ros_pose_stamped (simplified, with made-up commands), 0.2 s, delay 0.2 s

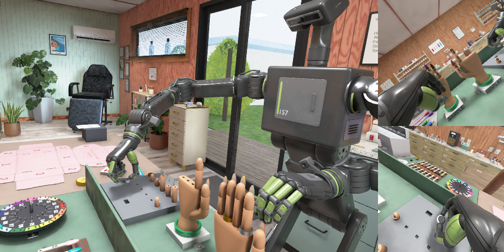R 599 -217 878, -5 35 -94, 98 19 2, 9, tips 17 28 106, 18 62 108, 6 43 66, -10 41 59, -21 40 53. L 451 176 940, 63 -19 -75, -72 21 -66, 8, tips 15 -36 124, 21 -58 125, 4 -58 125, -12 -58 122, -28 -60 109. Camera 858 461 1218, -57 -80 -21, -82 57 6
right_pose: {position: {x: 0.5989, y: -0.2167, z: 0.8776}, orientation: {x: -0.623, y: -0.761, z: -0.120, w: 0.133}}
right_gripper: {position: 0.0092}
right_thumb: {thumb_x: 0.0173, thumb_y: 0.0283, thumb_z: 0.1059}
right_index: {index_x: 0.0179, index_y: 0.0616, index_z: 0.1075}
right_middle: {middle_x: 0.0063, middle_y: 0.0435, middle_z: 0.0660}
right_ring: {ring_x: -0.0096, ring_y: 0.0406, ring_z: 0.0587}
right_little: {little_x: -0.0214, little_y: 0.0400, little_z: 0.0534}
left_pose: {position: {x: 0.4510, y: 0.1756, z: 0.9397}, orientation: {x: -0.560, y: 0.749, z: -0.284, w: 0.210}}
left_gripper: {position: 0.0077}
left_thumb: {thumb_x: 0.0148, thumb_y: -0.0358, thumb_z: 0.1242}
left_index: {index_x: 0.0210, index_y: -0.0584, index_z: 0.1250}
left_middle: {middle_x: 0.0041, middle_y: -0.0585, middle_z: 0.1253}
left_ring: {ring_x: -0.0125, ring_y: -0.0585, ring_z: 0.1219}
left_little: {little_x: -0.0278, little_y: -0.0605, little_z: 0.1090}

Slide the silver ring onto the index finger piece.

right_pose: {position: {x: 0.5786, y: -0.1386, z: 0.9295}, orientation: {x: -0.647, y: -0.740, z: -0.125, w: 0.135}}
right_gripper: {position: 0.0000}
right_thumb: {thumb_x: 0.0177, thumb_y: 0.0308, thumb_z: 0.1048}
right_index: {index_x: 0.0189, index_y: 0.0576, index_z: 0.1066}
right_middle: {middle_x: 0.0063, middle_y: 0.0444, middle_z: 0.0660}
right_ring: {ring_x: -0.0097, ring_y: 0.0423, ring_z: 0.0589}
right_little: {little_x: -0.0209, little_y: 0.0400, little_z: 0.0534}
left_pose: {position: {x: 0.4513, y: 0.1761, z: 0.9401}, orientation: {x: -0.560, y: 0.749, z: -0.284, w: 0.210}}
left_gripper: {position: 0.0075}
left_thumb: {thumb_x: 0.0146, thumb_y: -0.0355, thumb_z: 0.1237}
left_index: {index_x: 0.0210, index_y: -0.0585, index_z: 0.1250}
left_middle: {middle_x: 0.0041, middle_y: -0.0584, middle_z: 0.1259}
